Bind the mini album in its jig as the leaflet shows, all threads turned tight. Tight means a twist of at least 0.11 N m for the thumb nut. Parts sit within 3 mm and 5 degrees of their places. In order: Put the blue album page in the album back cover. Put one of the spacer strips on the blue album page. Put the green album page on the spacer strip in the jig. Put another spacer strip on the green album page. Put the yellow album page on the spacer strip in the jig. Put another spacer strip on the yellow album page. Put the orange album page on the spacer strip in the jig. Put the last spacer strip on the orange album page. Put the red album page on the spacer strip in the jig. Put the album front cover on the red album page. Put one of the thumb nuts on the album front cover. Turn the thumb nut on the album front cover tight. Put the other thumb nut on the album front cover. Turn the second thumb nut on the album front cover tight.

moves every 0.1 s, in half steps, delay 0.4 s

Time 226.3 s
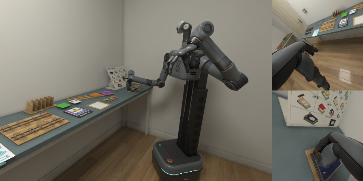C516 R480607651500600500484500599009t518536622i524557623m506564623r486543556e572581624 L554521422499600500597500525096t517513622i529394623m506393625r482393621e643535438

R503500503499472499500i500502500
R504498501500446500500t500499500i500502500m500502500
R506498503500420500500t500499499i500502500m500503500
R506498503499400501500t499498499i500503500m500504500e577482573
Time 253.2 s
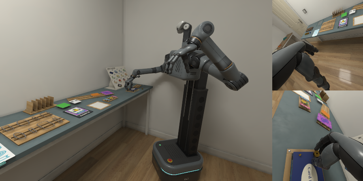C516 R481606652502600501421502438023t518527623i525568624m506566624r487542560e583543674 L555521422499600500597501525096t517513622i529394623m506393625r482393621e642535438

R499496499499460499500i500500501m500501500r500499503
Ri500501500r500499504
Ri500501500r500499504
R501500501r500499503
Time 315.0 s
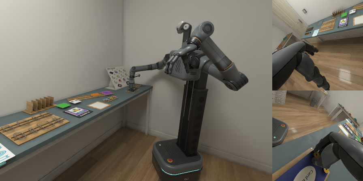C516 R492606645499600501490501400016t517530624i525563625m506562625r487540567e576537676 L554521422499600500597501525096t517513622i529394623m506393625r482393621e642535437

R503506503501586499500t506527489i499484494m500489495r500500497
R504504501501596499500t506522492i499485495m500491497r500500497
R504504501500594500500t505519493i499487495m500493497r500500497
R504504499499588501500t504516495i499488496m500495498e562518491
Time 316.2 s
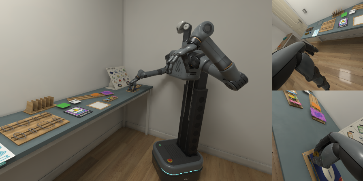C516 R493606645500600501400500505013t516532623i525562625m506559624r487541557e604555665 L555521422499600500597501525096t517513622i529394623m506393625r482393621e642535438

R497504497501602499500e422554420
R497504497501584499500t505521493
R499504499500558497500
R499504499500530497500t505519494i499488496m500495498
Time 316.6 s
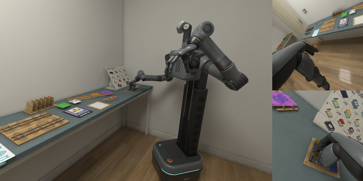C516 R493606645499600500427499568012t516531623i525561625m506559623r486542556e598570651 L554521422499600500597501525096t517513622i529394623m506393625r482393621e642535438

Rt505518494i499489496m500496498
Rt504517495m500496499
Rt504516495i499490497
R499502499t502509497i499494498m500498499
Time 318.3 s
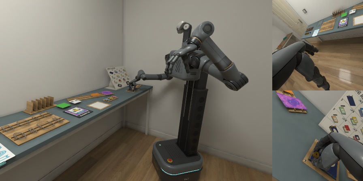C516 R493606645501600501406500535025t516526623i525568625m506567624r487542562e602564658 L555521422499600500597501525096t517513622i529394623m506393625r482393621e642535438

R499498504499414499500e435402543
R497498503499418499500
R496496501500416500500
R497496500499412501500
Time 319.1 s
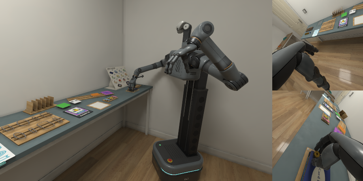C516 R492606645500600502444502417026t517526623i525568624m506567625r487541566e588529680 L554521422499600500597501525096t517513622i529394623m506393625r482393621e643535438

R500498500
hold
R501498501500500500500
hold
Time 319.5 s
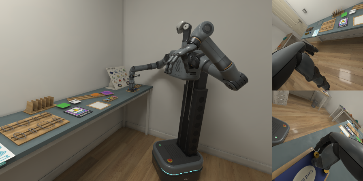C516 R492606645499600500499500400026t517526623i525568624m506567625r487541566e573535676 L554521422499600500597500525096t517513622i529394623m506393625r482393621e643535438

R499500499t500501501m500498500
R499502499t500504501i500497501m500494500
R500504500t500505500
Rt500506499i500496500m500495499
R500504500t500502500i500496500m500499500
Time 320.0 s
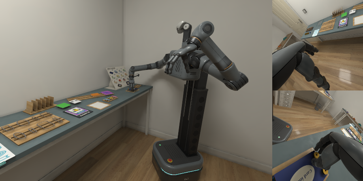C516 R492606645500600500501500400026t517526623i525568624m506567625r487541566e573535676 L554521422499600500597501525096t517513622i529394623m506393625r482393621e643535438

Rt501512496i500494498m500494497r500500499
R500504500501502499500t502524491i499489496m500488495r500500497
R500504500500520500500t503531487i499486495m500485493
R500502500500546500500t503528488i499487495r500500497
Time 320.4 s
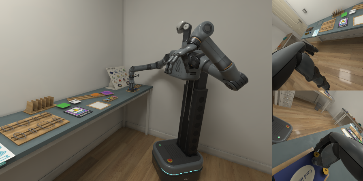C516 R492606645500600500500500400017t517530624i525564625m506562625r487541566e573535676 L554521422499600500597501525096t517513622i529394623m506393625r482393621e643535438

R501502501500574500500t503528488i499487495r500500497
R501504501500592500500t504526489m500487494
R503504503500592500500t504525490i499488496m500488494r500500497
R503504503500586500500t504522491i499489496m500489495
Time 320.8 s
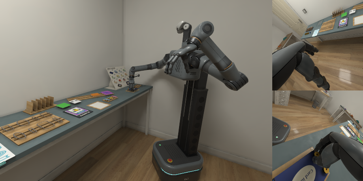C516 R492606645500600501490501401012t516533623i525562624m506560624r487541564e574535676 L554521422499600500597501525096t517513622i529394623m506393625r482393621e643535438

R501504501500580500500t504521492i499490497r500501497
R501504499499576501500t504520493e554536488
R501502499500578503500t504519493i499490497m500490496r500501498
R501502499501586501500i499491497r500501499
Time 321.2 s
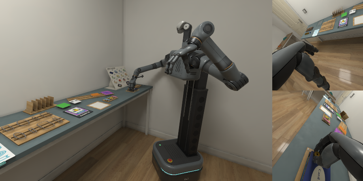C516 R492606645501600501427502431011t516534623i525562624m506561624r487541560e589528680 L555521422499600500597501525096t517513622i529394623m506393625r482393621e643535438

R499504499500596500500t504518494r500501499
R497502497500602500500t503518494
R499502499501604501500
R499502499501606501500m500491496
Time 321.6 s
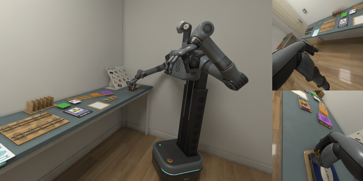C516 R493606645500600501401501483012t517534623i525562624m506561624r487542557e601542674 L554521422499600500597501525096t517513622i529394623m506393625r482393621e643535438

R499502499500604500500
R499502499501596499500e436562428
R499502499501580499500
R499502499501554499500
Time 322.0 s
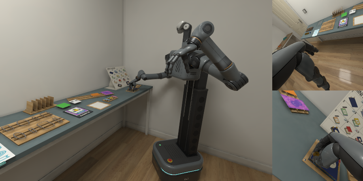C516 R493606645500600500412500547012t517533623i525562624m506560624r486543557e602560662 L554521422499600500597501525096t517513622i529394623m506393625r482393621e643535438

Rt509520493i499492497m500493497
R499502499500508500500t507519494i499492498
Rt507517494i499493498
Rm500495498
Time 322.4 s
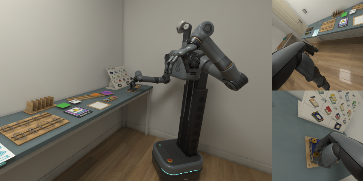C516 R493606645500600500460500592012t512532623i525562624m506559623r486543557e589575644 L554521422499600500597501525096t517513622i529394623m506393625r482393621e643535438

Rt506515495i500494498m500496498
R499500499t506507498i500498499m500502499r500499504
R499498499500486500500t505497500i500503500m500507501r500500507
R499496499500460500500t505494501i500504501m500508502r500498509
R499496501500432500500t504493501i500504501m500507501e548460559
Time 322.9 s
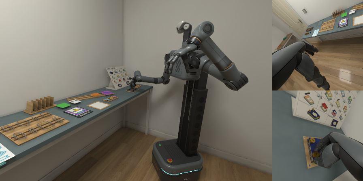C516 R493607645500600501463499593012t512532623i525563624m506558623r486543557e588575644 L554521422499600500597501525096t517513622i529394623m506393625r482393621e642535438

R501496504500408500500t501495501
R503498503500394500500t500498500i500501500m500501500
R501498501499390501500t499500500e547410583
R501498501499390501500i500499500
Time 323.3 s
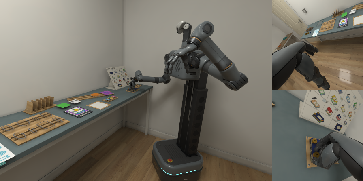C516 R492606644500600501445500584021t517528623i525566625m506566625r487541565e591574647 L554521422500600500597500525096t517513622i529394623m506393625r482393621e643535438

R501498501499394501500
R500498503499404501500
R499498504499418501500
R497498503497442500500
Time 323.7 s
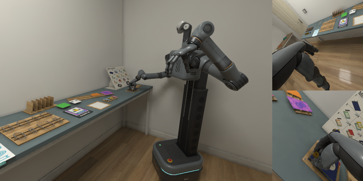C516 R493606645501600501401501511026t517526624i525568625m506568625r487540566e603552668 L555521422499600500597501525096t517513622i529394623m506393625r482393621e642535438

R499498501497472500500
hold
R501500501500500500500
hold
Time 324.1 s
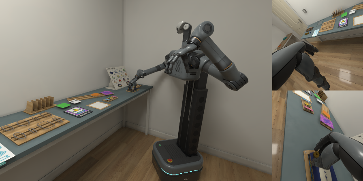C516 R492606645500600501410500456026t517526624i525567625m506568625r487540566e597533678 L554521422499600500597501525096t517513622i529394623m506393625r482393621e642535438

Rt500505500i499494500m500495500
R499502499
R499504499t500505500i500499500m500495500
R500504500t500502499i500497499m500499499
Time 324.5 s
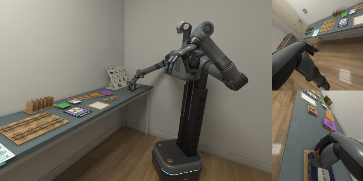C516 R492606645500600501413500450026t517526624i525567625m506568625r487540566e594528680 L554521422499600500597501525096t517513622i529394623m506393625r482393621e642535438

R501504501t502514495i499491497m500494497r500500499
Rt503525490i499485495m500489495r500500497
R500504500500512500500t505533485i498480493m500485493
R501502499500538500500t505534484i498479492m500485493r500500497
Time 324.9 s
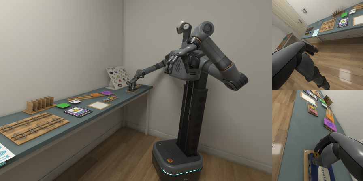C516 R492606645500600501413500450017t516530624i525564625m506562625r487540566e594528680 L554521422499600500597501525096t517513622i529394623m506393625r482393621e642535438

R503502497500564500500r500500497
R500502497500588500500t506530486i498481492m500488494r500500497
R500502497500602500500t506526489i499484494m500490495r500500497
R499502496501608499500t506522492i499486495m500491496r500500497
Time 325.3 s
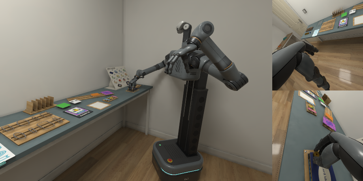C516 R492606645500600501410500456011t516533622i525562625m506559623r487540564e594529680 L554521422499600500597501525096t517513622i529394623m506393625r482393621e642535438

R497502500501610499500t507520493m500491496
R499502504503612500500t508519494i499488496m500490496r500501498
R501502507503606500500t509519494i499492497
R503502506501588499500t503517494m500488495r500501499e439550434 L500498506
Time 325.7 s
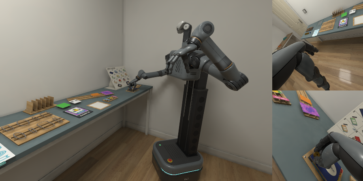C516 R493606644500600500404500530012t513534622i525562625m506563624r487540559e602558664 L555521422499600500597501525096t517513622i529394623m506393625r482393621e643535438

R503500503501564499500m500489496r500501499 L500498503
R504500501501532499500t499518494r500501499
hold
R504502501 L506498500
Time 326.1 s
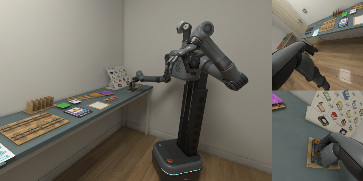C516 R492607644499600500450499587010t520534623i525558624m506562624r487541557e591573647 L554521422499600500597501525096t517513622i529394623m506393625r482393621e643535438

Rt499517494m500488495r500501500
Rt499510496i500496498m500493497
R506500503t500502500i500499500m500499500r500499500
R506498503499488499500t500499500i500501500m500501500r500499500
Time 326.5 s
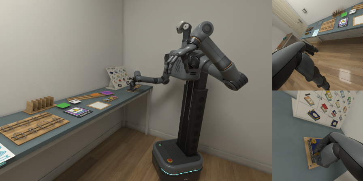C516 R492606644499600501464499593010t519534623i525559624m506562624r486542557e588575644 L554521422500600500597500525096t517513622i529394623m506393625r482393621e642535438

R506498503499464499500t500499500i500501500m500502500
R504498504500436500500t500499500i500502500m500502500e548464556
R504496504500410500500t499498500i500502500m500502500
R503496503500394500500t499497500i500503500m500503500
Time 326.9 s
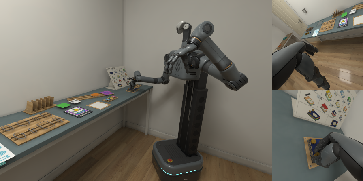C516 R492606644500600501461499592013t520532623i525560624m506563624r487542557e588575644 L554521422500600500597500525096t517513622i529394623m506393625r482393621e642535438

R501498501499386501500t499497499i500503500m500501500e551408585
R501498501499388501500 L499500501
R501496499499390501500
R500496497499396501500t500501500i500499500 L500500500
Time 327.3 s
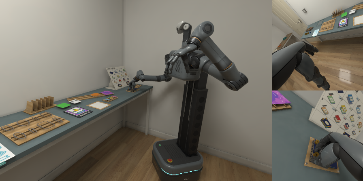C516 R493606645500600501416500555019t520529624i525563624m506566624r487542557e600565658 L554521422499600500597501525096t517513622i529394623m506393625r482393621e642535437

R499496499499412501500 L501500499
R499496499497434500500t500500501
R499496499497464500500
R500498500499488501500 L497500500
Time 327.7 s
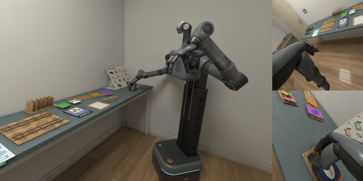C516 R493606645501600502402501479022t519528623i525565624m506566624r487542557e600541675 L554521422499600500597501525096t517513622i529394623m506393625r482393621e642535437

Ri500501500r500499502 L500500500
hold
Rr500500502
Rt498503500i500497500m500497500r500499509
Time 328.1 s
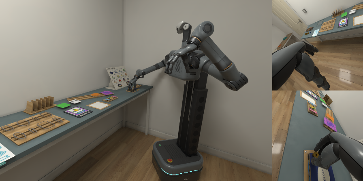C516 R492606645500600501413501450022t519528624i525565624m506566624r487542557e593528680 L554521422500600500597500525096t517513622i529394623m506393625r482393621e642535438

Rt498505500i500496500m500495500
R500502500t498505500i500496500
R500504500t500504499i500498500m500499500r500500501
R500504500t501516494i499492497m500495497r500500498
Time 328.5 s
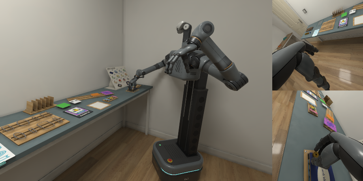C516 R492606645500600501413500450021t519528624i525565624m506566624r487541561e593528680 L554521422499600500597501525096t517513622i529394623m506393625r482393621e642535437

R500504500t503526489i499487495m500490495r500500497
R500504500500506500500t503527489i499485495m500489495r500500497
R500504500500530500500t504526489i499484494r500500497
R501502499500556500500t505530486i498481493m500487494r500500497
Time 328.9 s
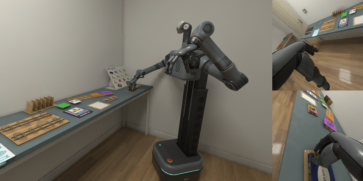C516 R492606645500600501413500450014t517532623i525564625m506561624r487540566e593528680 L555521422499600500597501525096t517513622i529394623m506393625r482393621e642535437

R501502499500582500500i499482493m500488494r500500497
R500502497500598500500t506527488i499483494m500489495r500500497
R500502497500606500500t505526489
R499502499500610500500t505524490i499484495m500490496r500501498
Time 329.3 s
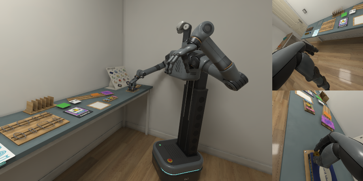C516 R492606645500600501405500469011t516534622i525563624m506560623r487540562e598535677 L554521422499600500597501525096t517513622i529394623m506393625r482393621e642535437

R497502497501612499500t504523490i499485495m500491496r500501498
R497502497501610499500t504523491m500492496
R499502499501594499500t504521491i499486495r500501499
R499502499501572499500t504521492m500493497e445536445 L499500501
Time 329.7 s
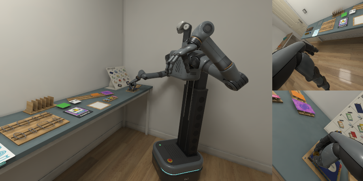C516 R493606645500600500410500543011t517534623i525564624m506560623r487541559e602561661 L555521422499600500597501525096t517513622i529394623m506393625r482393621e642535437

R500502500501542499500t504520492i499487495r500501499
R500502500t503521492r500501499
hold
Rt503523491i499486495m500492496
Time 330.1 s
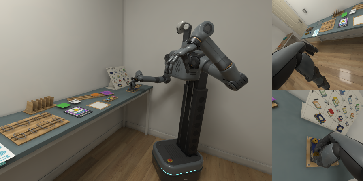C516 R493606644499600500457500590012t517534623i525563624m506560623r487542557e590574646 L554521422499600500597501525096t517513622i529394623m506393625r482393621e642535438

Rt503518493i499489496m500493497
Rt501506498i500496499m500498499
R500500500500496500500t500499500i500501500m500501500
R500498500500474500500t500499500i500501500m500501500
R500496500500446500500t500499500i500502500m500502500
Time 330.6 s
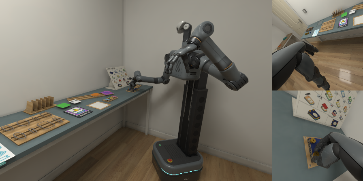C516 R493607644500600501463499593012t518534622i525564624m506560623r486543556e588575644 L554521422499600500597501525096t517513622i529394623m506393625r482393621e643535438

R501496501500418500500t500498500i500502500m500503500
R503496503500400500500t500497500i500502500m500503500e564430580
R503496503499394501500i500501500
R500498503499392501500t500497500i500499500r500499502
R500500503499394501500m500501500r500498504
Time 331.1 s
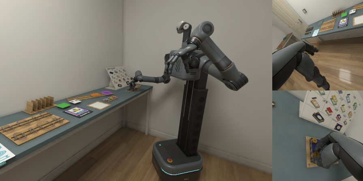C516 R493606644500600501445499584016t518532623i525566624m506562623r486543556e592572649 L554521422500600500597500525096t517513622i529394623m506393625r482393621e642535438

R499498504499396501500r500499504
R499498504497410500500
R499498504497428500500
R497498503500458500500
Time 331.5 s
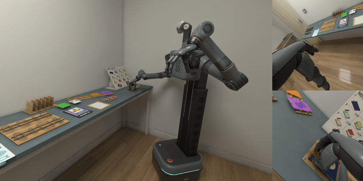C516 R493606645500600501402500522021t518529623i525568624m506565623r486543557e603555665 L555521422499600500597501525096t517513622i529394623m506393625r482393621e642535438

R499498501500486500500e483470509
R500498500
Rm500501500r500499502
Rt499500501i500499500m500500501r500499506
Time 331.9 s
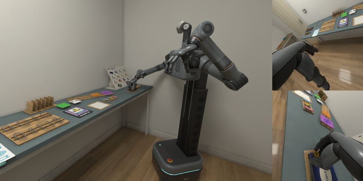C516 R492606645500600501412500452023t518527623i525567624m506566623r487542561e594528680 L554521422499600500597501525096t517513622i529394623m506393625r482393621e643535438

R500502500t499505501i500496500m500496501
R500504500t499503501m500497501
Rt500505500i500501500m500496500
R501504501t500505500m500495500
